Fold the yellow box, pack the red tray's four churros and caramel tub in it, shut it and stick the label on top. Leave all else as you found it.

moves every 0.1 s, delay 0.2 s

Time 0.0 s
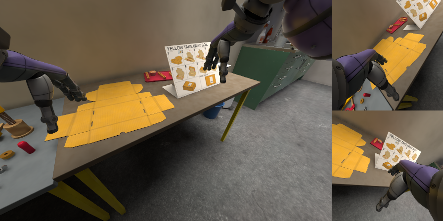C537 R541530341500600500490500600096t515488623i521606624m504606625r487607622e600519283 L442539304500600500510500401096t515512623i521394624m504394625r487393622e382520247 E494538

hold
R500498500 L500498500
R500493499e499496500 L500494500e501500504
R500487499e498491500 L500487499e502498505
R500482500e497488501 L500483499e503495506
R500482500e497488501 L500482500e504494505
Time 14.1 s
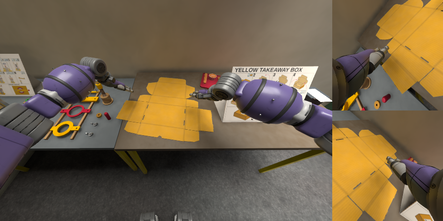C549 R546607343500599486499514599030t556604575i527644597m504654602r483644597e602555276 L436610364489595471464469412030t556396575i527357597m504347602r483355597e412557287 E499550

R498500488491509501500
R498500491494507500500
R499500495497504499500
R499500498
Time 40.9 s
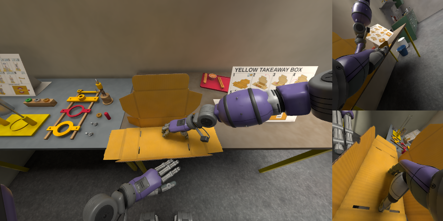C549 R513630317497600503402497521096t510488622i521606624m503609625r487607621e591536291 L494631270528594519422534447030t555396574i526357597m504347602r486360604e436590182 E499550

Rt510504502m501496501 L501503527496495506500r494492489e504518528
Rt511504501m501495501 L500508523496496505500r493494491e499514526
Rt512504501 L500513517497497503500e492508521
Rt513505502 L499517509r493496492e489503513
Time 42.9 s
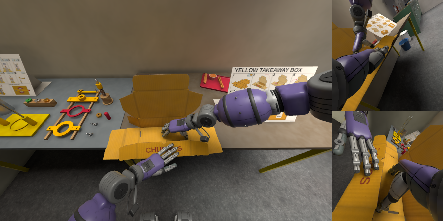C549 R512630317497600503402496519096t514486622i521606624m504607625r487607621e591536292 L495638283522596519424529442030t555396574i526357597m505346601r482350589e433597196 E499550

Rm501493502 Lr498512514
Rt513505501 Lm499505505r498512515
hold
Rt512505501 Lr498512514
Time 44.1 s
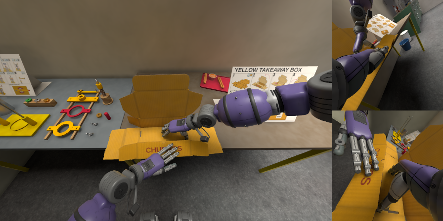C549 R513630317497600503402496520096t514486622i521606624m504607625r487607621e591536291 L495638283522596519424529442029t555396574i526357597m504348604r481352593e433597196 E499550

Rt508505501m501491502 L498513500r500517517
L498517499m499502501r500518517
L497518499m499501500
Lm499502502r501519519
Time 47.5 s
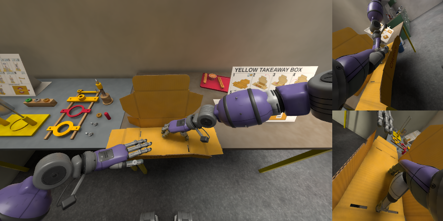C549 R512630316496600502402496520096t515486621i521606624m504607625r487607621e591536291 L459616286522597512415525454030t555396574i526357597m505346602r482356599e395577206 E499550

Rm499489502 L461494531499493502500
L465494534499488502500
L469495536500485501500
L472495537500483501500
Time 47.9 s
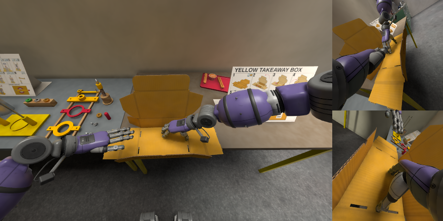C549 R512630316496600502402496520096t515486621i521606624m504607625r487607621e591536291 L441613299518598512418521447030t555396574i526357597m505346602r483355598e390574214 E499550

L480497529500486501500
L490499515500493500500
Rt503507502
hold
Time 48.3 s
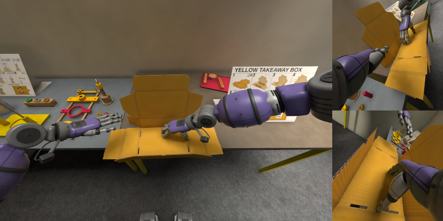C549 R512630316496600502402496520096t515486621i521606624m504606625r487607621e591536291 L431611311515598514430520432030t555396574i526357597m505346602r483355598e389574219 E499550

hold
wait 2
L501501501
hold
hold
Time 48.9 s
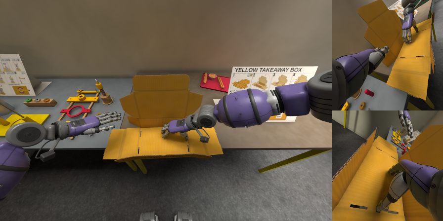C549 R512630316496600502402496520096t515485621i521606624m504606625r487607621e591536291 L431611312515598515431521431030t555396574i526357597m505346602r483355598e390575219 E499550

Rt504507501
Rt504506501
hold
Lt503502501i500501502m500501500
Lt519519512i498509510m499507507r500502502
Lt522547530i497518517m499519515r501510510
Lt500575544i495532523m499532519r503518516
Lt457590540i496525516m500534514r504528519
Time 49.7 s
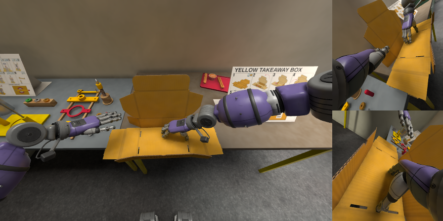C549 R512630316496600502402496520096t515485621i521606624m504606625r487607621e591536291 L431611312515598515431521431034t567405580i525362603m504351606r483356599e390575219 E499550

Lt446571522m500527509
Lt455542505i499509504m500515504r502516507
Rt504507502 Lt478520497m500507502r501510503
Lt489508498
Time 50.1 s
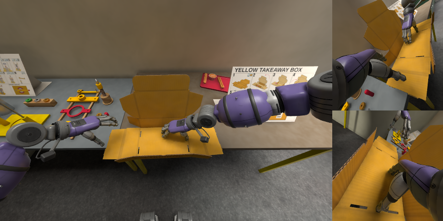C549 R512630316496600502402496520096t515485621i521606624m504606625r487607621e591536291 L431611312515598515430521431096t532500626i521390622m504389625r487385619e390575219 E499550

Lr500504501
Rm500490502
hold
hold
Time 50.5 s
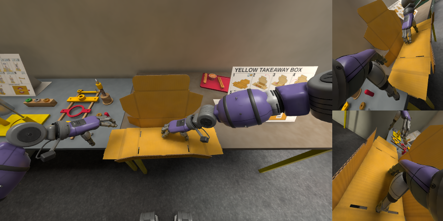C549 R512630316496600502402496520096t515485621i521606624m504606625r487607621e591536291 L431611312515598515431521431096t515512623i521394624m504393626r487393621e390575219 E499550

hold
Rm499491501
Rt504506501
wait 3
Rm500490502
hold
Rm500490503
hold
Rt503506501
hold
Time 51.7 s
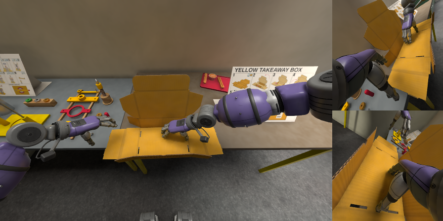C549 R512630316497600502402496520096t516486621i521606624m504607625r487607621e591536291 L431611312515598515431521431096t515512623i521394624m504393626r487393621e390575219 E499550

Rm499490502
hold
hold
hold
hold
Rt504506502
hold
Rt504507502
Rm499490502
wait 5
Rt504506501
hold
hold
hold
hold
Rm500490502 L518490501501506499500t500490501i500508501m500505499r500505500
L535479502502512498500t500484501i500514501m500511499r500511500
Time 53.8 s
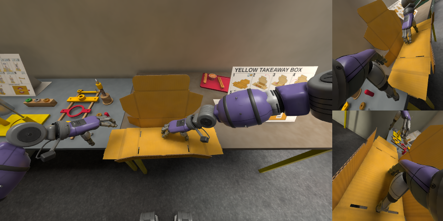C549 R512630316496600502402496520096t515486621i521606624m504606625r487607621e591536291 L431611312515598515431521431096t515512623i521394624m504393626r487393621e390575219 E499550

L541476502501514498500t500484501i500514501m500512500r500512500
L539477503501514498500t500488500i500512500m500513500r500512500
L531481510501511498500t500494500i500505500m500511500r500511500
L519488519501507498500i500504500m500505500r500505500
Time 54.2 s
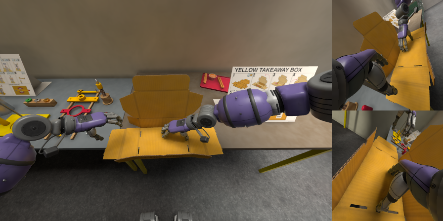C549 R512630316497600502402496520096t515486621i521606624m504606625r487607621e591536291 L445603312519597514420524444074t515496624i521409626m504405625r487405622e389574229 E499550

L510494526t500498500i501500500m500500501r500504500
L503499529t500499500i500502500m500502500
L500501529i500501500m500503500
L497501526
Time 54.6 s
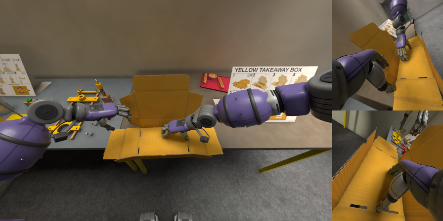C549 R512630316497600502402496520096t515486621i521606624m504606625r487607621e591536291 L453598320522597513416526452064t515492624i521414626m504411625r487413622e392577241 E499550

Rt503507502 L484504512500499500500t500501500
L470508495501497499500e493498480
L463515490502494498500
L466521496501493498500
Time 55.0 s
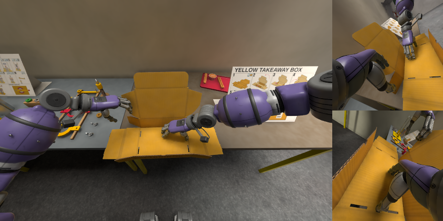C549 R512630316496600502402496520096t516486621i521606624m504606625r487607621e591536291 L448599327523596513417526451062t515491624i521415626m504415625r488414622e393577242 E499550

Rm500491503 L476526513500495500500
L488528529498499503500
L498526539496502505500
Rt504506501m500491502 L507522538495504505500
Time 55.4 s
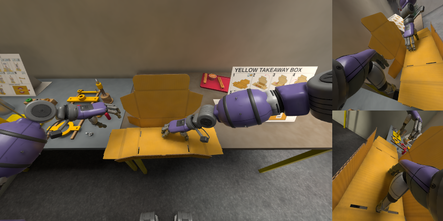C549 R512630317496600502402496520096t515486622i521606624m504606626r487607621e591536292 L436609329523596516421528445062t515492624i521415626m504415625r487414622e394579242 E499550

L516524525495504504500
L523525509494502502500
L525526500494501501500
L522524497495501500500
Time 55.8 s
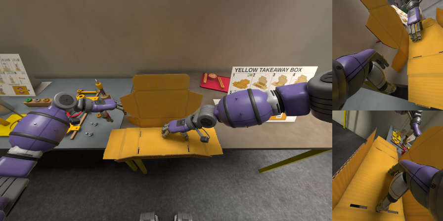C549 R512630316496600502402496520096t516486621i521606624m504606626r487607621e591536291 L440619341518598508417519448062t515492624i521415626m504415625r487414622e402581256 E499550

Rm499491501 L504514489497501500500
L486503480
L484497471
Rm499490502 L493496467
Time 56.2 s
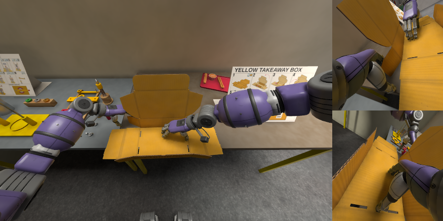C549 R512630316496600502402496520096t516486621i521606624m504607625r487607621e591536291 L445627337517598501416516448062t515492624i521414626m504415625r487414622e403583253 E499550

L504497468502502501500
L510497470504506502500
L514497477504511502500
L515498486503515502500
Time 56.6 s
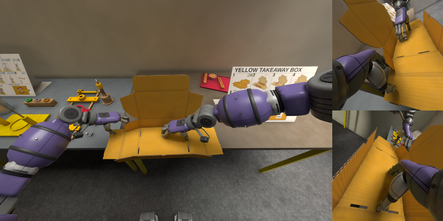C549 R512630316497600502402496520096t515486621i521606624m504607625r487607621e591536291 L443625323516599504415516450062t515492624i521414626m504415625r487414622e396581240 E499550

L515500492502518501500i501500500
Rm500490502 L514500494501519500500
L515500494500519500500
L516501493500518501500
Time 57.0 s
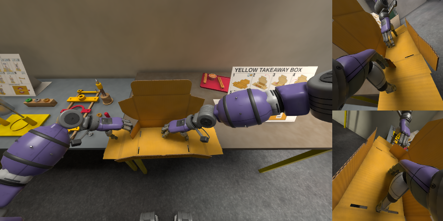C549 R512630316497600502402496520096t515486621i521606624m504607625r487607621e591536291 L449624317515599505405516472062t515492624i521415626m504415625r487414622e397581242 E499550

L520503491501513503500
L525504490503509504500m500499500
L530505495506504506500
L531506504508500508500
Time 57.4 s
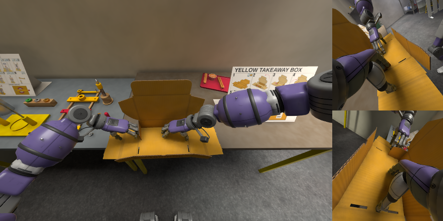C549 R512630316497600502402496520096t515486621i521606624m504607625r487607621e591536291 L457625313513599503401513494062t515492624i521415626m504415625r487414622e400583246 E499550

L530508515506499507500
L524508522503500505500
L514506516501500503500
L504502506
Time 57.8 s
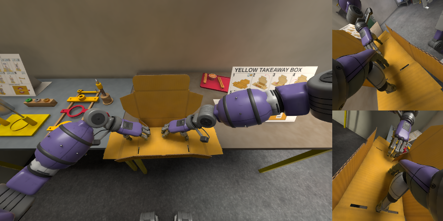C549 R512630316497600502402496520096t515486621i521606624m504607625r487607621e591536292 L469628316503599512400504497062t515492624i521415626m504415625r487414622e407587252 E499550

hold
hold
hold
hold
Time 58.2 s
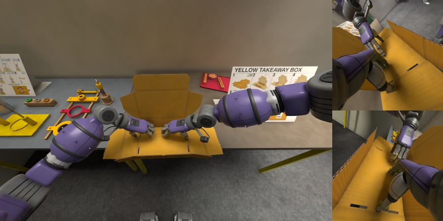C549 R512630316497600502402496520096t515486621i521606624m504607625r487607621e591536291 L471628319501599513400502497062t515492624i521415626m504415625r488414622e408587253 E499550

hold
hold
Rm500489503 L499501501
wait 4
L486499487498500497500
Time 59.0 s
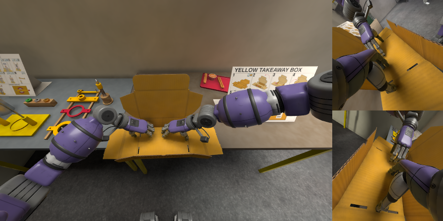C549 R512630316496600502402496520096t516486621i521606624m504606626r487607621e591536291 L471629319501599513400502497062t515492624i521415626m504415625r488414622e408587253 E499550

L472496475496500494500
Rm499489502 L464490481493501491500
L460486492491501489500
L458483493493501488500
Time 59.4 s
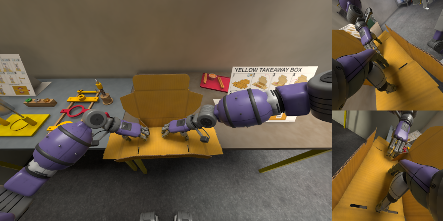C549 R512630316496600502402496520096t515486621i521606624m504606626r487607621e591536292 L461626311509599507400510497062t515492624i521415626m504414625r487414622e400583246 E499550

Rm500490501 L460482484497501489500
L469479472499500492500
L480478464
L489480458e481476460
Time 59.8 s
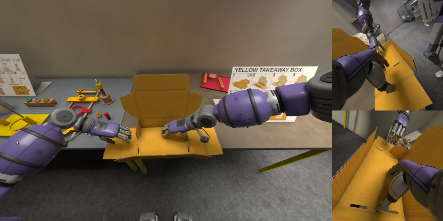C549 R512630316497600502402496520096t516486621i521606624m504606625r487607621e591536291 L445618304525597502403525497062t515492624i521415626m504414625r487414622e390575236 E499550

L495485455
L501494453
L505502454500500500500
L507512462504500504500
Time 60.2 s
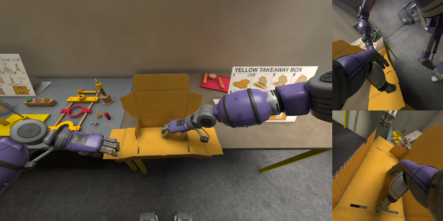C549 R512630316497600502402496520096t516486621i521606624m504606625r487607621e591536291 L442611284525597502403525497062t515492624i521415626m504414625r487414622e384565218 E499550

L507521475507499508500
L505527487510499510500
Rm500489502 L504530496512499511500
L505531499512498512500
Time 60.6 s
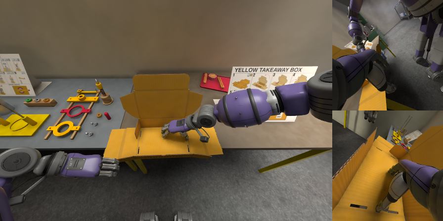C549 R512630316497600502402496520096t515486621i521606624m504607625r487607621e591536292 L444619272516598513401516498062t515492624i521415626m504414625r487414622e387565202 E499550

L504528501511498511500
Rm499489503 L497516513507499506500
L491504527502500501500
L494496535497500497500
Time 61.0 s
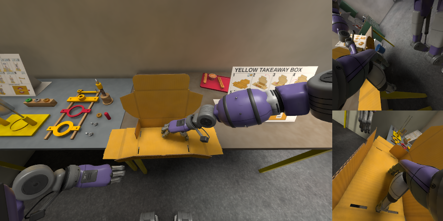C549 R512630316497600502402496520096t515486621i521606624m504607625r487607621e591536292 L444630275501596528400502497062t515492624i521415626m504414625r487414622e391568198 E499550

L501493536494500494500
Rm500489502 L509492535490501493500e499516545
L515491533488501493500e505519548
L520492531488501495500e510519547
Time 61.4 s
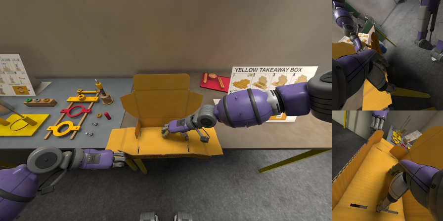C549 R512630316496600502402496520096t516486621i521606624m503606626r487607621e591536291 L445627289508598519400509497062t515492624i521415626m504414625r488415622e389574215 E499550

L523495530490501497500
L527498528491501500500
L529501523492501503500
L531503514494500506500
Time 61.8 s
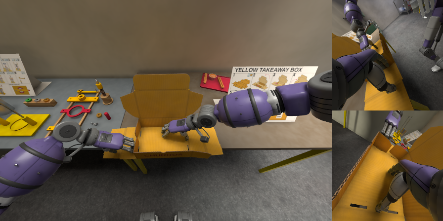C549 R512630316496600502402496520096t516486621i521606624m504606625r487607621e591536291 L455625300513599503401513497062t515492624i521415626m504415625r487414622e396581235 E499550

L533504503494500507500
L531506490496500506500
L525507483498500504500
L515505487i499499500
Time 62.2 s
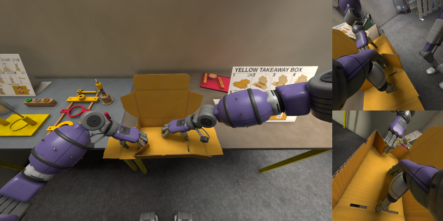C549 R512630316496600502402496520096t516486621i521606624m504606625r487607621e591536291 L466626302505600495400504497062t515492624i521415626m504415625r487414622e402585245 E499550

hold
Rt503506501 L501500500500500500500
hold
hold
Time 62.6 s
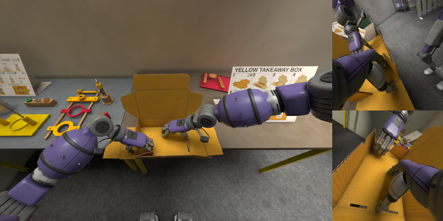C549 R512630316496600502402496520096t516486621i521606624m504606625r487607621e591536291 L472628298502600494400502497062t515492624i520415626m504415625r487414622e405588244 E499550

Rm501490501 Li501498499
hold
hold
hold
Rt502506502
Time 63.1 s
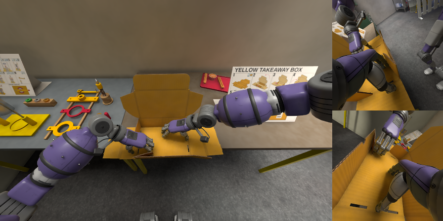C549 R512630316497600502402496520096t516486621i521606624m504607625r487607621e591536291 L472628298502600494400502497062t515492624i521415625m504415625r487414622e405588244 E499550

Rm500489502 Li500499501
hold
Rt502507502
Rm500490503 L500501501
Li501499500
hold
Rt502506501
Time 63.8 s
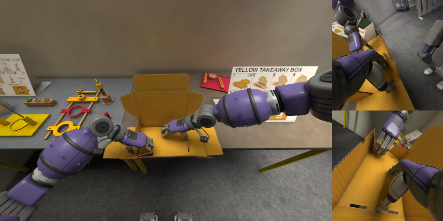C549 R512630316497600502402496520096t516486622i521606624m504606625r487607621e591536291 L471628298502600494400502497063t515492624i521414626m504415625r487414622e405588244 E499550

hold
L495500506500500499500i500501500
L482499518501501497500
Rm501489502 L469495523503501494500
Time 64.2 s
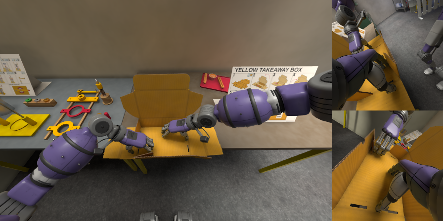C549 R512630316497600502402496521096t516486622i521606624m504607625r487607621e591536291 L471628298502600494400502497063t515492624i522414626m504414625r487414622e404587244 E499550

L461491512505499491500
L458488498506497489500
L461485489504496486500e480486464
L464485484502494485500e485488461
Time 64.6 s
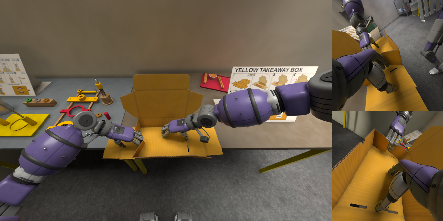C549 R512630316497600502402496521096t516486622i521606624m504606625r487607621e591536291 L456624303515599500401515496062t515492624i522415626m504414625r487414622e397582239 E499550

L464490478501492485500
L465496471502491487500
Rm500489502 L467502464502490489500
L470507459502490490500
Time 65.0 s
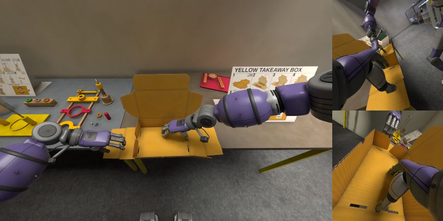C549 R512630316496600502402496521096t516486621i521606624m504606625r487607621e591536291 L441619294536593507408537486062t515492624i522415626m504414625r487414622e391577220 E499550

L471509458501489490500
L473513461501490491500
L478523467502492491500
L485534477502495491500
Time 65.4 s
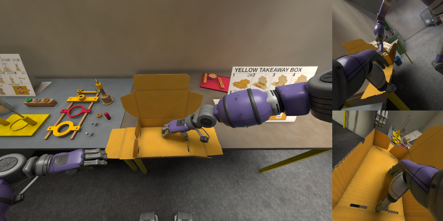C549 R512630317496600502402496521096t516486621i521606624m504606625r487607621e591536292 L428622278548586517418550474062t515492624i522415626m504414625r487414622e397575198 E499550

Rt502506501 L494545489501499493500
L501551498501501494500
L503552502501502494500
L503544506501503496500
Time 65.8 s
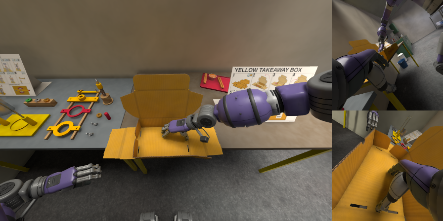C549 R512630316496600502402496521096t516486621i521606624m504606625r487607621e591536291 L424639271557579522425561473062t515492624i522415626m504414625r487414622e404583200 E499550

L501523517500504499500
L499506526499506500500
L498501530499506501500
Rm500489501 L498500530500506501500
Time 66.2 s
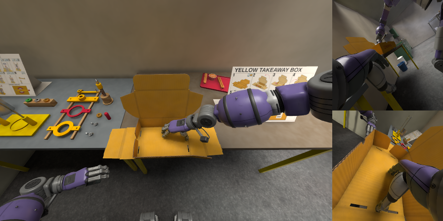C549 R512630317497600502402496521096t516486621i521606624m504607625r487607621e591536291 L425651277562576519427565478062t515492624i522415626m504414625r487414622e406590215 E499550

L499500529500506500500
L499500525500505500500
L499500515
Rt501506501
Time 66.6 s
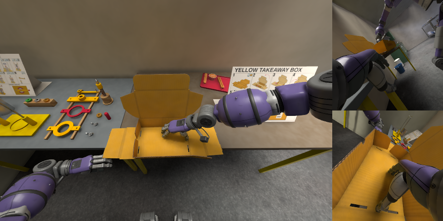C549 R512630316497600502402497521096t516486621i521606624m504607625r487607621e591536291 L425651289563576514425565485062t515492624i522415626m504414625r487414622e406591231 E499550

Rm500489502 L500500500499500501500
hold
Rm501489503 L501500501500500500500
hold
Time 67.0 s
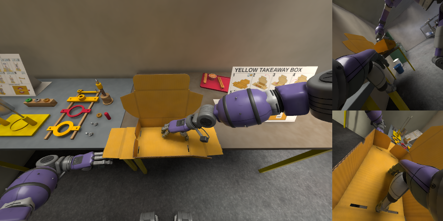C549 R512630316497600502402497521096t516486621i521606624m504607625r487607621e591536292 L424650290563577513425564485062t515492624i522415626m504414625r487414622e406590232 E499550

hold
hold
L501500501
Rt501507502
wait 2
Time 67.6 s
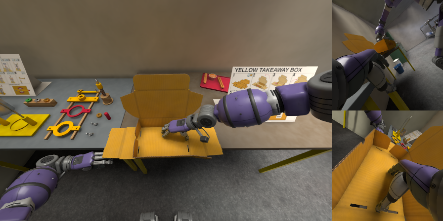C549 R512630317497600502402496521096t516486621i521606624m504607625r487607621e591536291 L425650290563577513425564485062t515492624i522415626m504414625r487414622e406591232 E499550

Rm500489502
hold
hold
hold
hold
hold
Rt501506501
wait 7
Rm500490502
hold
hold
hold
hold
Rm501490502
hold
hold
hold
hold
hold
Rt500506501m500490501
hold
hold
hold
hold
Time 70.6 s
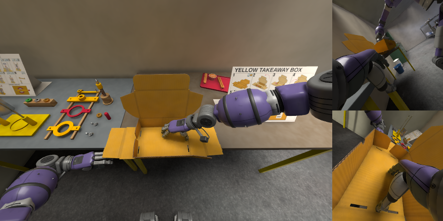C549 R512630317497600502402497521096t516486621i521606624m504607625r487607621e591536292 L425650290563577513425564485062t515492624i522415626m504414625r487414622e406591232 E499550

hold
Rm501489502
hold
Rm500489503
hold
Rm500489503
hold
L501500501
L510493501
L520483502
L522476502500501500500e497498477
